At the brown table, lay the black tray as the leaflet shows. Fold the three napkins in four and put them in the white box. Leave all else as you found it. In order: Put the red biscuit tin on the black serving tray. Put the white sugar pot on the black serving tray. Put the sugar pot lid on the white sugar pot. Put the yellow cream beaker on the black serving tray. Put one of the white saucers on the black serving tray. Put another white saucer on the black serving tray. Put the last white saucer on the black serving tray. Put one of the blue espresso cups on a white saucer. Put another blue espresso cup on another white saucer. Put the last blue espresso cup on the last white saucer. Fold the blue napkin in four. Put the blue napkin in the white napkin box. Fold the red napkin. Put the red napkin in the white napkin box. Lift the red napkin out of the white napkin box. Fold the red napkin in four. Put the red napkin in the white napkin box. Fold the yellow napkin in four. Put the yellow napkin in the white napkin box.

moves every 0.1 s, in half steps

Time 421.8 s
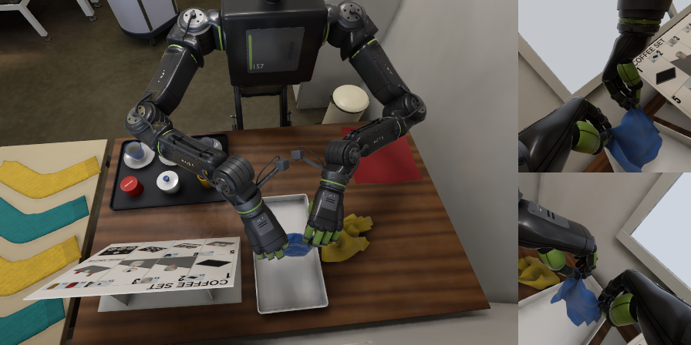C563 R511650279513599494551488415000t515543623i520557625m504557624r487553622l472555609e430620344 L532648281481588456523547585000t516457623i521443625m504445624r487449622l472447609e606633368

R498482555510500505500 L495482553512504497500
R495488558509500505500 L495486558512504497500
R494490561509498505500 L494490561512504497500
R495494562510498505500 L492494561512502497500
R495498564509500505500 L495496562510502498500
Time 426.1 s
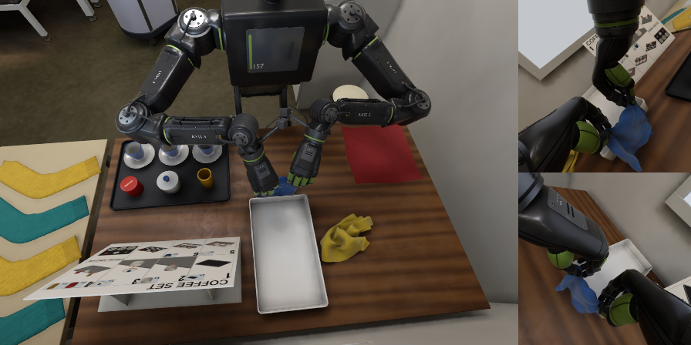C563 R506668324498598521551519416000t515543623i520557625m504557624r487553622l472555609e420627350 L527666327487599488531515594000t516457623i521443625m504445624r487449622l472447609e614636375

R504508466 L504508466
R504508466 L504508466
R503510469 L503510469
R502512471 L501512470
R502514471 L502514471
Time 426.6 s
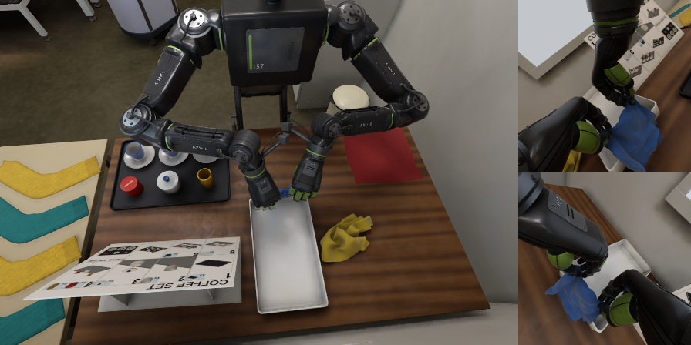C563 R507671315498598521551519416000t515543623i520557625m504557624r487553622l472555609e423627348 L528669317487598488531515594000t516457623i521443625m504445624r487449622l472447609e612637374

R502516471 L502516471e496498495
R503516471 L502516471
R502516471 L502516473
R502516473 L502516473
R504516473 L502516471
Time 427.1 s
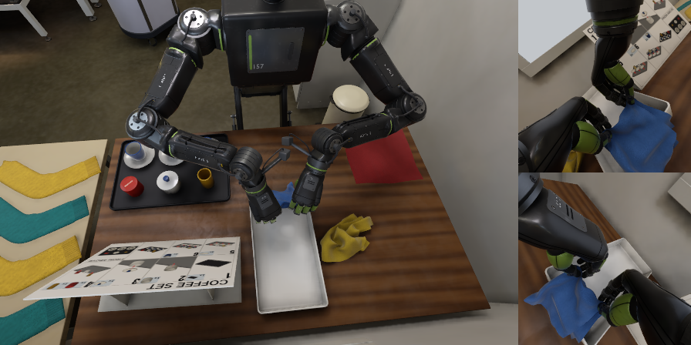C563 R508676306498598521551519416000t515543623i520557625m504557624r487553622l472555609e427629348 L528674309487598488531515594000t516457623i521443625m504445624r487449622l472447609e610638373

R503516471 L502516471498500501500
R502518471 L502518473
R502518473 L502520473
R504518473497500499500 L502518471498500501500
R503518471 L502518471
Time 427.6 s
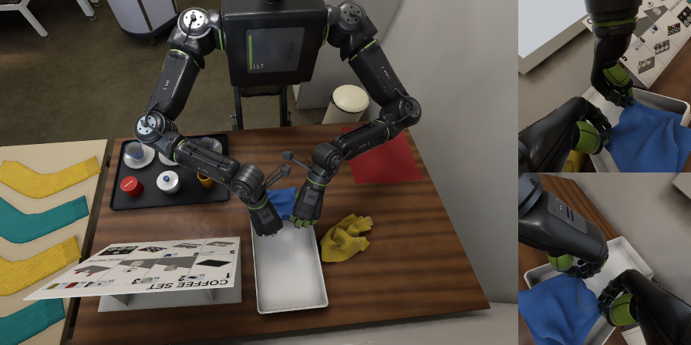C563 R509682298498598521551519416000t515543623i520557625m504557624r487553622l472555609e431631347 L529680300487598488531516594000t516457623i521443625m504445624r487449622l472447609e607640371

R503518471497502499500 L503518471498500501500
R502516471497502499500 L503516471
R504512473497500499500 L502514473496500501500
R502510471497500499500 L502510473
R503510471e521494494 L502508471
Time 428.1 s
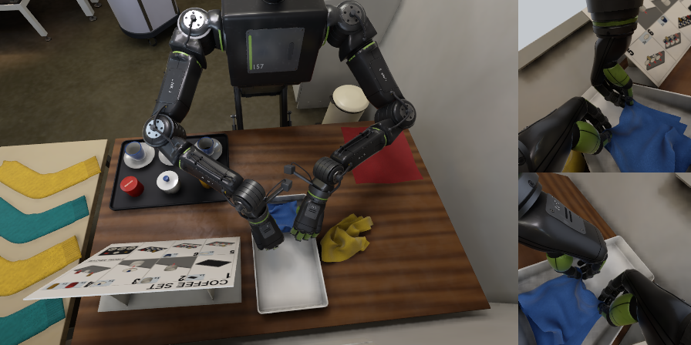C563 R510686289499598519550517415000t515543623i520557625m504557624r487553622l472555609e436633346 L530685292486598486531518593000t516457623i521443625m504445624r487449622l472447609e604641370

R503508471497500499500e523494493 L501508470498500501500
R504504473497500497500 L503508471496500501500
R502506473 L502506473
R503504475497500499500 L503504475497500499500
R503502480 L502502478
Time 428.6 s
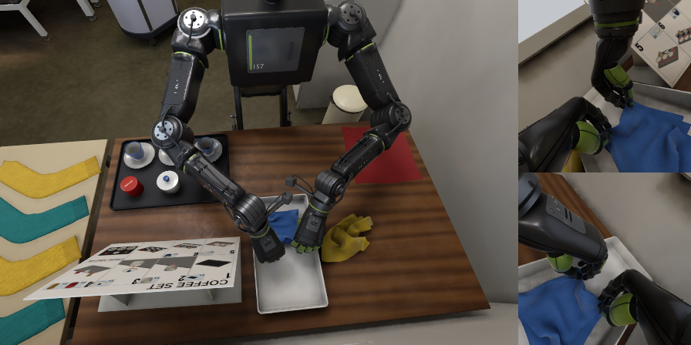C563 R511689282500598518551516415000t515543623i520557625m504557624r487553622l472555609e442632344 L530687284485598485531519593000t516457623i521443625m504445624r487449622l472447609e600641367

R500502483497500499500 L502502484498500501500
R500502489 L500502489
R500500496 L500500494
hold
R500498500 L501496502498500501500
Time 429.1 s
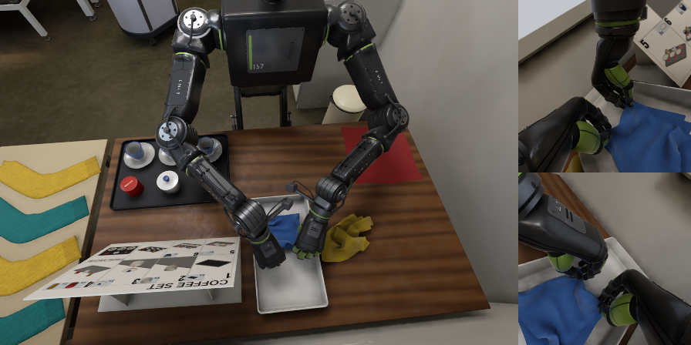C563 R511690278500599517551514415000t515543623i520557625m504557624r487553622l472555609e445632344 L531688280485598484531520593000t516457623i521443625m504445624r487449622l472447609e598641366

hold
hold
R500498500497502499500 L500500500498498501500
R499498498495502498500 L500500496496498500500
R499500492493502498500 L501500491492498501500e497500499
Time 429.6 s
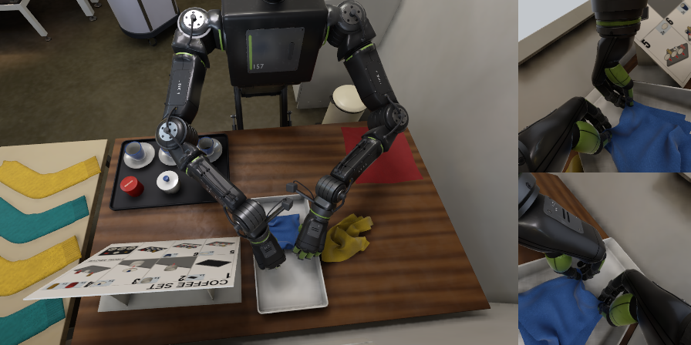C563 R511690277501599515550512414000t515543623i520557625m504557624r487553622l472555609e444632344 L531688279485597482530522593000t516457623i521443625m504445624r487449622l472447609e598642367

R501502487490504497500 L501502487490498502500
R502502482486506497500 L502504482487496501500
R501504480483506496500 L502504478484496502500
R500504478483506496500 L502504478484496502500
R502502478483506496500 L503504480484496502500
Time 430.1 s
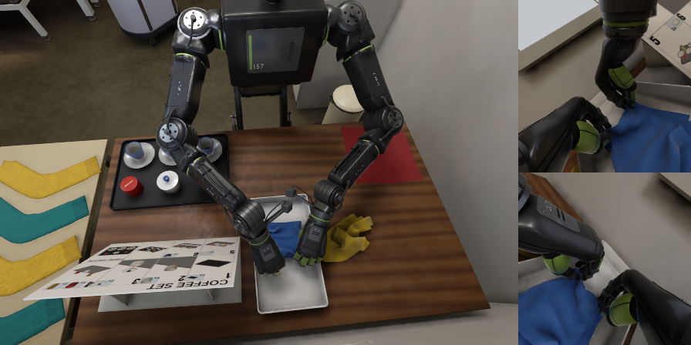C563 R512691271505600502546500411000t515543623i520557625m504557624r487553622l472555609e444635345 L532690273484594469527534590000t516457623i521443625m504445624r487449622l472447609e596645368

R503502480483506496500 L503504480484496502500
R503504480483506496500 L502504478483496500500
R502504478483506496500 L502504478483496500500
R502502478484508498500 L503504480484494502500
R502502482486506497500 L502504482484496502500
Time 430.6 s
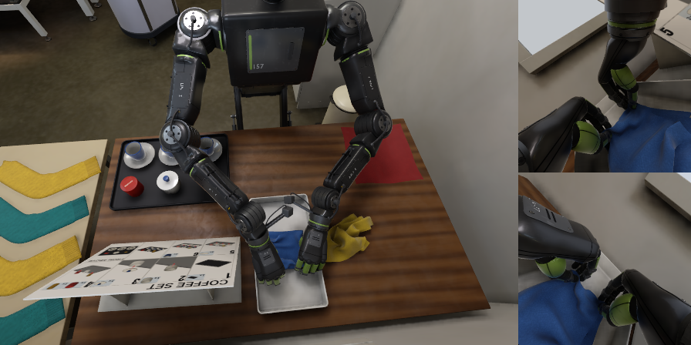C563 R512693264508599487541485410000t515543623i520557625m504557624r487553622l472555609e446637346 L533691266485588455522548585000t516457623i521443625m504445624r487449622l472447609e591652370

R501502487488504496500 L503504486486496501500
R501502491490504497500 L503502490
R500498496 L502500493496498500500
R499498498498502501500
L499498503498500501500
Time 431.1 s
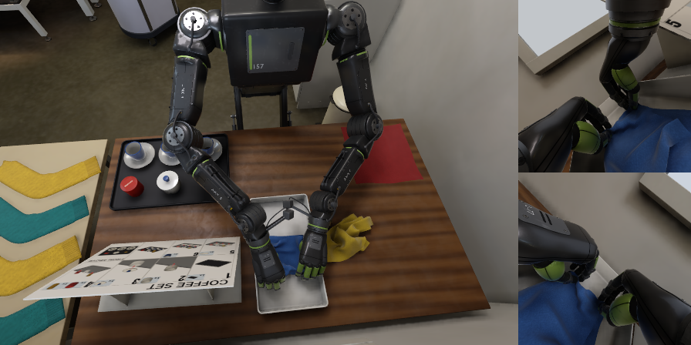C563 R513694260509598480538478410000t515543623i520557625m504557624r487553622l472555609e447639346 L533692263485584448521554582000t516457623i521443625m504445624r487449622l472447609e587656371

hold
hold
hold
hold
hold
L501496502
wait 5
Rt502511496i500491497 Lt501488495i500510496m501504499
Rt501508497i500493498m500498499 L500496500t500494498i500506498m500501500r500498500l500498500
R500498500t501507498 Lt499504501i500500499m500497501r500493500l500494500
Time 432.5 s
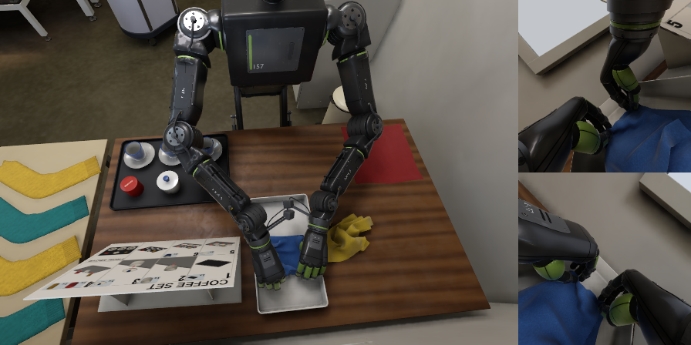C563 R513694260509598480538478410000t515543623i520557625m504557624r487553622l472555609e447639346 L533692262485584448520554581000t516458623i521443625m504445625r487448622l472446609e588656371

Rt500501499i500496499m501500500r500502500l500503500 L498498501t499507501i500498500m500496500r500492500
Rt500495501i501500500m500501501r500505500l500505500 Lt499508501l500494500
Rt500492501i501501500m500502501r500506500l500506500 L501498502t499505501m500498500r500498500
Rt500490501i500505500m500504500r500506500l500506500 Lt500504501i500497501m500497501r500497500l500496500
R500496500t500494501i500504500m500503500 Li500498500m500498500r500498500
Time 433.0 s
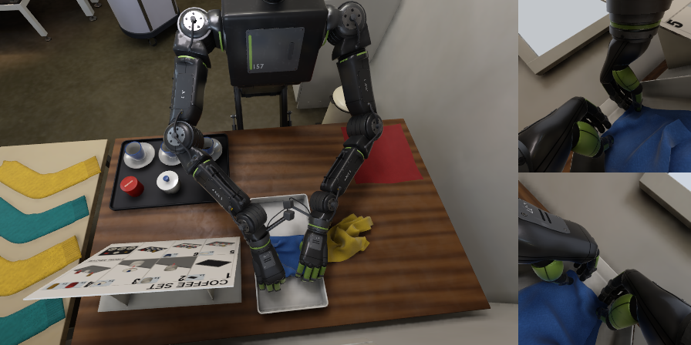C563 R513694260509598480538478410008t515535624i521558625m504559625r487559622l472561609e447639346 L533692262485584448520554581010t515466624i521441625m504441625r487440621l472438609e587656371

L500498500t500501500
hold
Rt500498500i500502500m500502500r500502500l501502500 Lt500502500i500498500m500498500r500498500l500498500
hold
Rr500502500 Lt500502500i500498500r500498500
hold
R500498500t500498500i500502500m500502500r500502500l500502500 L500496500t500502500i500498500m500498500r500498500l500498500
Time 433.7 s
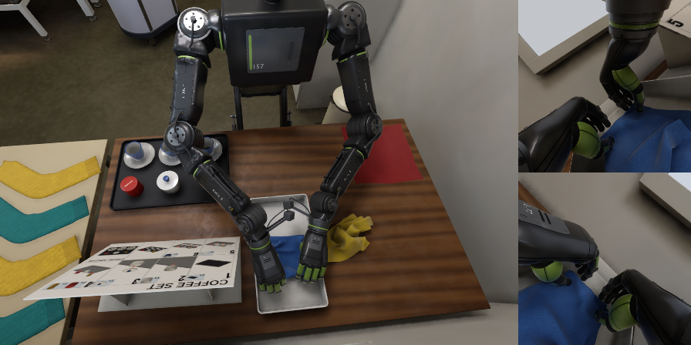C563 R513694260509598480538478410017t515531624i521563625m504563625r487563622l473565609e447639346 L533692262485584448520554581016t515469624i521437625m504438625r487437622l472435609e587656371

L499496498t500502500
R501494497497500499500t500498500i500502500m500502500r500502500l500502500 L499494496498500501500t500502500i500498500m500497500r500498500l500498500
R502492495 L500494496
R502492493497500499500 L502494493496500501500t500501500m500499500
R503490490497500499500 L500490489494500500500
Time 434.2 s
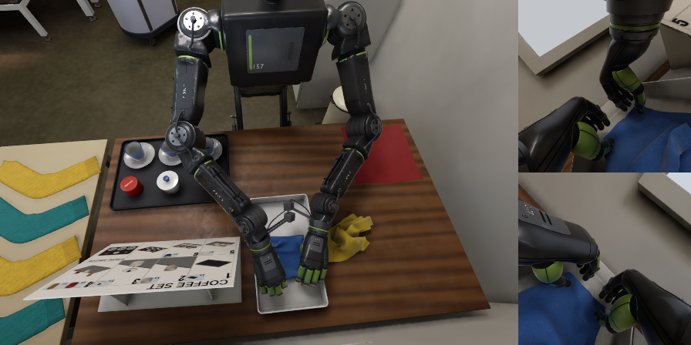C563 R514693258509597478538476410022t515528624i521565625m504565625r487566622l473567609e449639346 L533691260484583446520556580021t515471624i521435625m504434625r487434622l472433609e586655370

R503488492497500499500 L499488492
R504484494497500499500 L499484492496500501500
R503480497497500499500 L502480495496500501500
R504474500 L504474499
R503472503 L504470499
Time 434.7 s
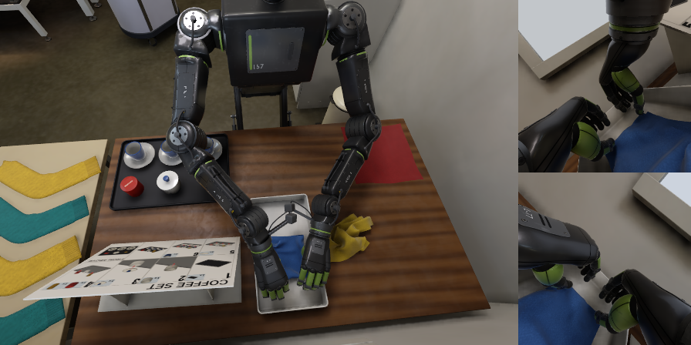C563 R515689256510597476538474411022t515528624i521565625m504565625r487566622l473567609e450637345 L534687258484581444520558579022t515471624i521435625m504434625r487434622l472433609e586654369

R504468505e497482493 L502470499
R503466507 L503470503
R504468509 L509470505
R504464516 L514468507502500499500t500501500i500499500r500499500l501499500e526474494
R504460526 L519472516504500499500
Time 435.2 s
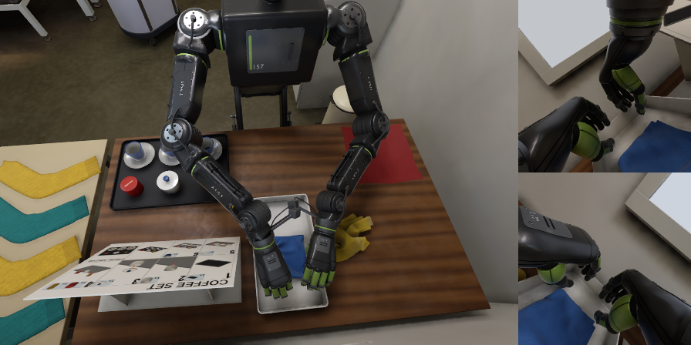C563 R516680257510597476537474411022t515528624i521565625m504565625r487566622l473567609e447633344 L535679258484581444520558579022t515472624i521435625m504434625r487434622l472432609e591650368

R505458539500502500500 L528472523507500497500m500499500l500499500
R504456548 L535474529509500496500l500499500
R503454552500502500500 L538472532510500498500t500501500i500499500m500499500r500499500l500499500
R504454554500502500500 L539478534512500497500l500499500
R502456555501502502500m500501500l500501500 L541476533511500496500t500502500i500499500m500499500r500499500l500499500
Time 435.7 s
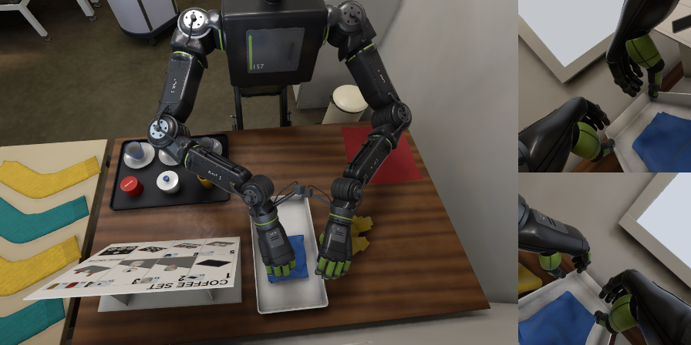C563 R517668270510596475536473410022t515528624i521565625m504565625r487566622l473567609e439631345 L545672266486586451521551584024t515473624i521433625m504433625r487433622l473431609e604642371

R499460556503500503500e478482500 L539476534511500496500i500499500l500499500
R493468559505498502500t500499500i500501500m500501500r500501500l500501500e475482501 L539474534510500498500i500499500m500499500r500499500l500499500
R487476561508498503500 L539474534510500498500m500499500l500499500
R482482563510496503500t500498500i500502500m500501500r500502500l500502500 L539474534511500496500t500501500i500499500m500499500r500499500l500499500
R477484563510494505500 L539476534511500496500m500499500r500499500l500499500
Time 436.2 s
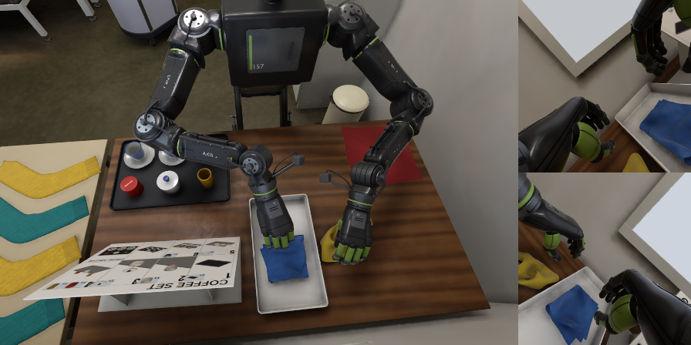C563 R515660286508598480537479410024t515527624i521566625m504566625r487567622l473569609e431628346 L557666275489591460522542588027t515474624i521432625m504432625r487432622l472430609e616634376

R476486563510494505500t500498500i500502500m500502500r500502500l500502500 L536476531509500496500i500499500m500499500r500499500l500499500e533464517
R477486563512494504500 L533480528510500498500l500499500
R479488560510494505500t500498500i500502500m500502500r500502500l500501500 L525484520508500499500
R480490553509496505500i500501500l500501500 L517488515506500498500
R484492541508496503500 L508492510
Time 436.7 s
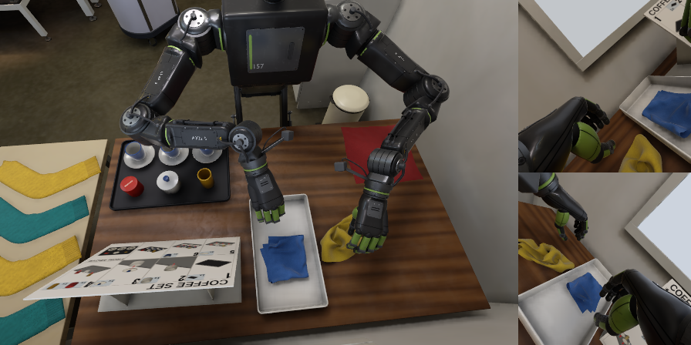C563 R509657303505599489542488410029t515525624i521569625m504569625r487570622l473571609e423626348 L565662282491594467523534591029t514475624i521431625m504431625r487431622l472429609e623627380

R491494527507496502500
R493496516e494488500
Re497490499
hold
hold
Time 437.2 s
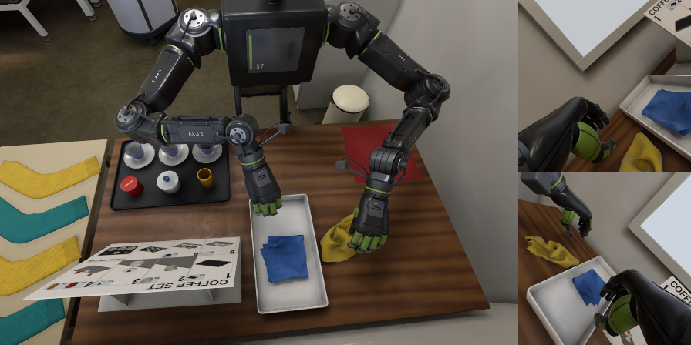C563 R507657306504600492544491410030t515524624i521569625m504569625r487570622l473571609e421624349 L565662282492594467523534591029t514475624i521431625m504431625r487431622l472429609e623627380

hold
R500502496
R502506488500498500500
R502512478501496502500
R503518464501496502500
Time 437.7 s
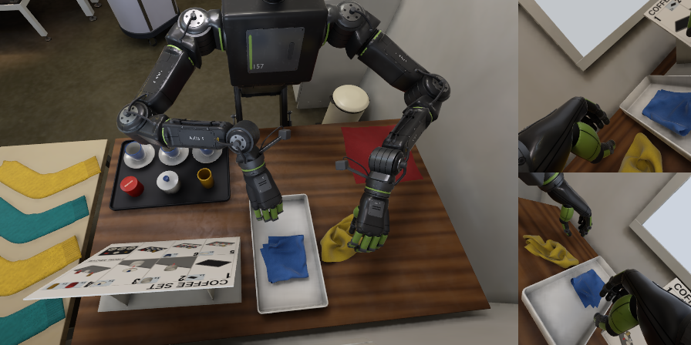C563 R508659302503600493545492411030t515524624i521569625m504569625r487570622l473571609e422625349 L565662282492594467523534591029t514475624i521431625m504431625r487431622l472429609e623627380

R505526453500494500500
R505530448502492499500r500499500
R507530448502492499500
R507528446500492500500
R507528446500492500500t500501500
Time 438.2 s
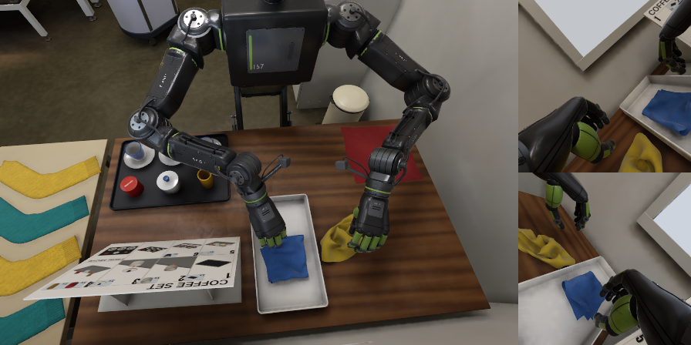C563 R510668287503600495552494415030t515524624i521569625m504569625r487569622l473571609e428628347 L565662282492594467523534591029t514475624i521431625m504431625r487431622l472429609e623627380

R504528449500494500500t501502500
R503530458500494500500t500501500i500499500m500499500
R502530467
R500532478498498501500
R497532488
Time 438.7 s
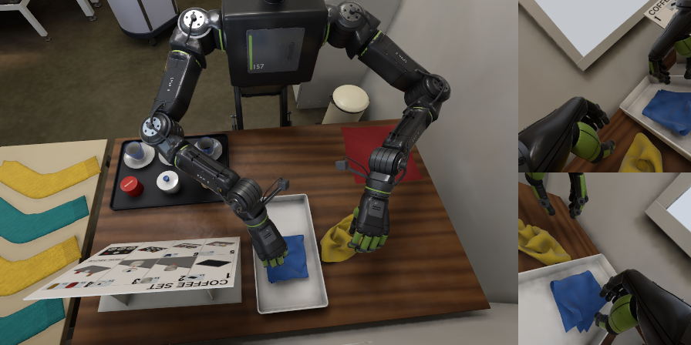C563 R511676278503600496555495417027t515526624i521568625m504568625r487569622l473571609e435631345 L565662282492594467523534591029t514475624i521431625m504431625r487431622l472429609e623627380

R495532493e507508502
R496530495
R494530496
R495532498
R497528497
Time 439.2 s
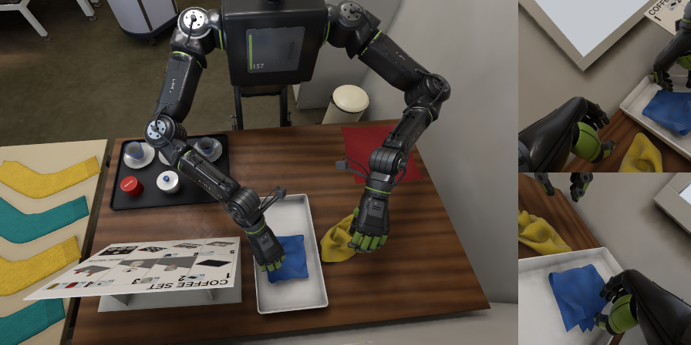C563 R510686276503600495556495417027t515526624i521568625m504568625r487569622l473571609e436634346 L565662282492594467523534591029t514475624i521431625m504431625r487431622l472429609e623627380

R497522497
R496516500
R496508501
R498502501
hold
hold
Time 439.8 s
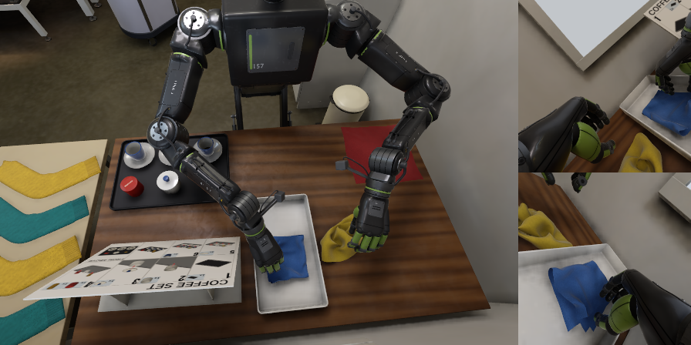C563 R509690275503600495555495417027t515526624i521568625m504568625r487569622l473571609e437636347 L565662282492594467523534591029t514475624i521431625m504431625r487431622l472429609e623627380

hold
R499500503
R499504503
R496510501502500499500
R496514501
R499514503
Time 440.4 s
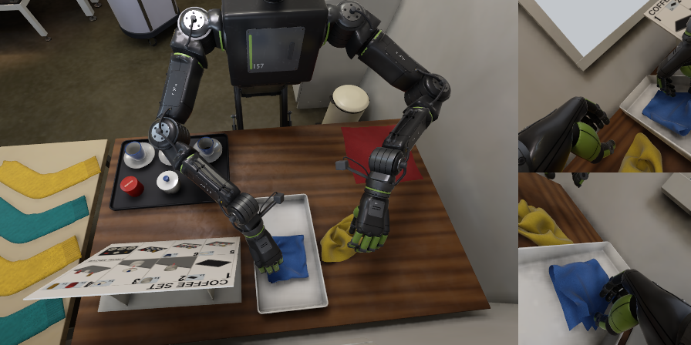C563 R509693275503600496556495417027t515526624i521568625m504568625r487569622l473571609e437637347 L565662282492594467523534591029t514475624i521431625m504431625r487431622l472429609e623627380

R499512503
R499508503
R499506503
R498504501
R498504501
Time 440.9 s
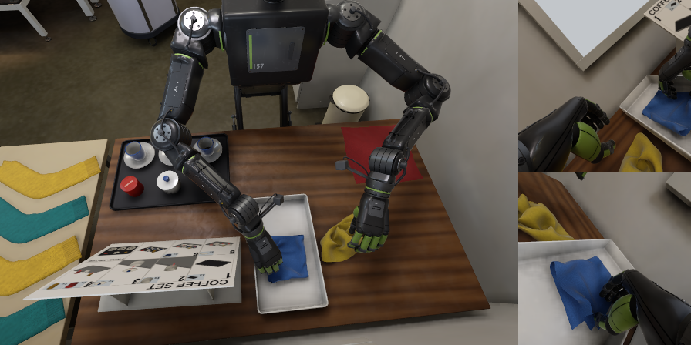C563 R509695275503600496556495417027t515526624i521568625m504568625r487569622l473571609e438638347 L565662282492594467523534591029t514475624i521431625m504431625r487431622l472429609e623627380

hold
R499500503501500502500
hold
hold
Rt501499500
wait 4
R499500503
hold
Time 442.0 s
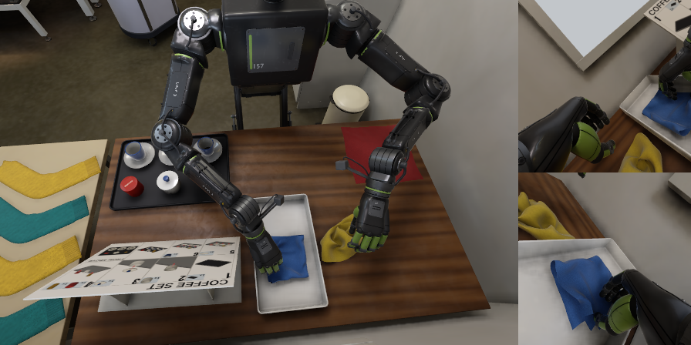C563 R509696275502600497556496417028t515525624i521568625m504568625r487569622l473571609e439638347 L565662282492594467523534591029t514475624i521431625m504431625r487431622l472429609e623627380

R499500503
Rt500499500
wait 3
R498500501t500498500i500501500m500501500r500501500
R498500501500502500500t500497501i500502500m500502500r500502500l500501500
R498500501500504500500
R499500498500506500500t500495501i500502500m500503500r500502500l500502500
R499502498500506500500m500502500
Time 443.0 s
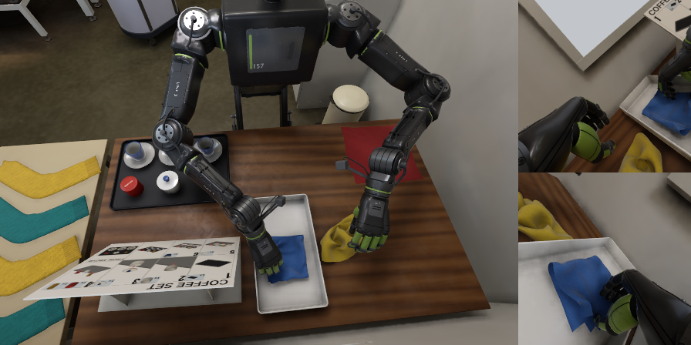C563 R509696275502600497553496415031t515524625i521570625m504570625r487571622l473572609e439638347 L565662282492594467523534591029t514475624i521431625m504431625r487431622l472429609e623627380

R497502499500506500500t500494500i500502500m500502500r500502500l500503500
R498502501500506500500l500502500
R498502501500506500500t500494500i500503500m500502500r500502500l500502500
R498502501500506500500i500502500
R498500501500506500500t500494500i500502500m500503500r500502500l500502500
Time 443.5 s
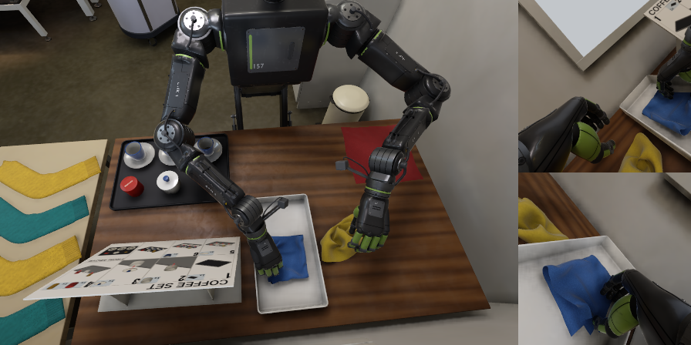C563 R509696274502600497548497412039t515520624i521574625m504573625r487574622l473576609e440638347 L565662282492594467523534591029t514475624i521431625m504431625r487431622l472429609e623627380

R498500501500506500500t500494500m500502500l500502500
R497500499500506500500t500493500i500502500m500503500r500502500l500503500
R499500498500506500500l500502500
R499500498500506500500t500495500i500503500m500502500r500503500l500502500
R497500499500506500500m500502500
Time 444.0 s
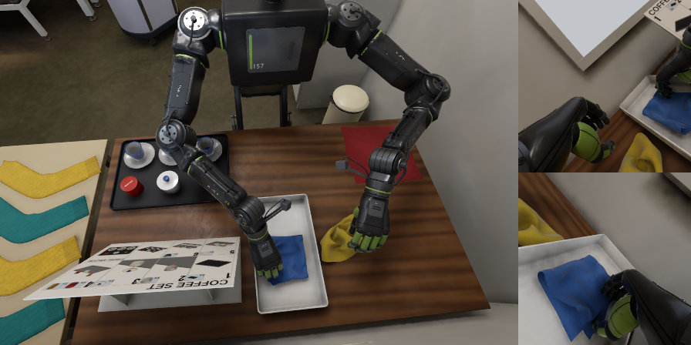C563 R509696273501600498543497410047t515515624i521577625m504576625r487577622l472579609e442638347 L565662282492594467523534591029t514475624i521431625m504431625r487431622l472429609e623627380

R498500501500506500500t501496500m500502500l500502500
R498500501m500502500l500501500
R498500501500502500500t501498501
Rm500502501
hold
Rt500499500
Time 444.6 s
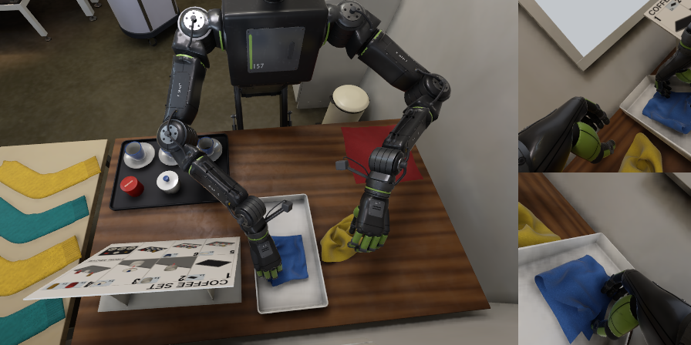C563 R509696272501600498541498409049t515514624i521577625m504579626r487578622l472580609e443638347 L565662282492594467523534591029t514475624i521431625m504431625r487431622l472429609e623627380

hold
Rt500500499m501500500
Rt500501500
hold
R499498503
R499496503t500502500m499499500
R501492502
R501488502
R499482503
R499478503
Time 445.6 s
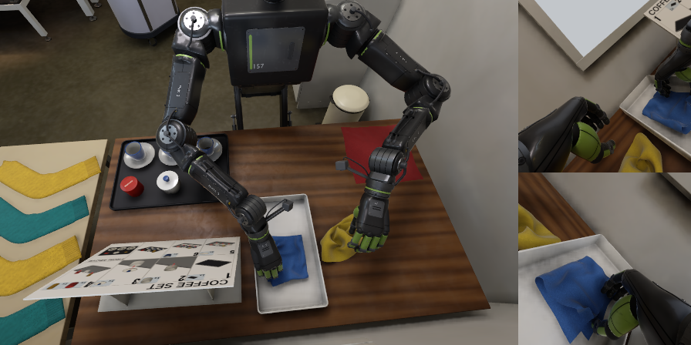C563 R510695272501600498541498409047t515515624i521577625m504578625r487578622l472580609e442638346 L565662282492594467523534591029t514475624i521431625m504431625r487431622l472429609e623627380

R501472504
R501468504
R504466505e496482495
R507462508e499480492
R508458510e500480494 L499498503500502500500
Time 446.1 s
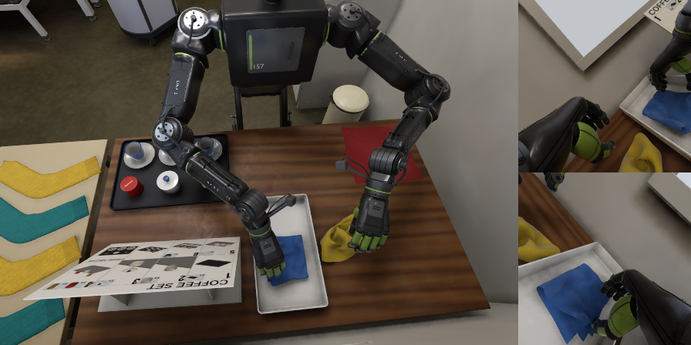C563 R511686273501600498541497409047t515515624i521578625m504578625r487578622l472580609e441634345 L565662282492594467523534591029t514475624i521431625m504431625r487431622l472429609e623627380

R509456512 L500498504502504499500
R512456519500498500500 L501498504502506499500
R515460528500494500500t500501500i500499500r500499500l500499500 L504498505504510499500
R517464538500488500500m500499500 L505498507504514499500
R519468548500484500500r500498500l500498500 L506498509506516498500
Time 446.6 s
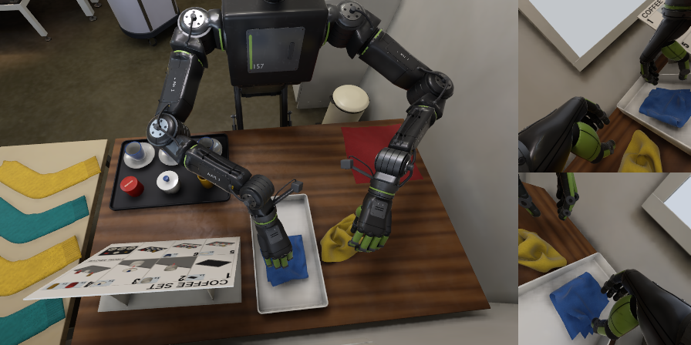C563 R515675279501600497545497411046t515516624i521577625m504578625r487577622l472580609e439630344 L566662283490595470530531590029t514475624i521431625m504431625r487431622l472429609e624625381

R522472560501482502500t500507499i500497499m500498499 L508500510507520497500
R523476570503478501500t500503500i500498500m500498500r500498500l500498500 L508500510507524497500
R526482578503474501500t500509499i500495500m500497500 L510500509507524497500
R525484580503474501500t499500500i500498500r500498499l500498500e487492501 L511500511509522494500
R526484582503474501500t500508499i500496500m500498500 L509500512509524494500
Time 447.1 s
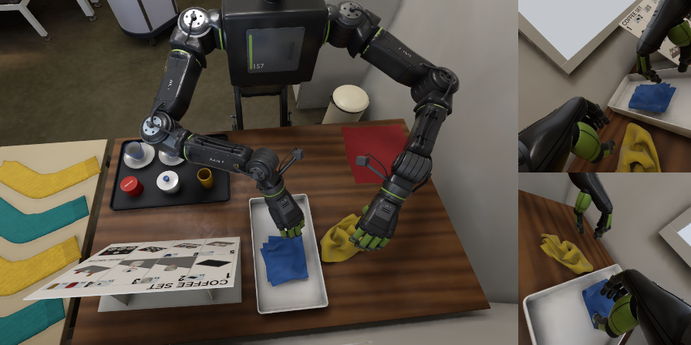C563 R522669298501600499563499422035t515523624i521572625m504574625r487575622l472577609e435629345 L569663286488597480549523584029t514475624i521431625m504431625r487431622l472429609e625622381

R526482582500472500500t500497500i500501500m501500500r500498500l500498500 L506498510507524495500
R528484581500472500500t500503500i500498500m500499500 L508498510507524495500
R531486578503474501500t500497501i500501500m500500501r500498500l500498500 L508500510507524495500
R536492574503474501500t500503500i500498500m500499500r500499500 L506500510507524495500
R540496568503474501500t500498500i500501500r500499500 L506500510506524493500
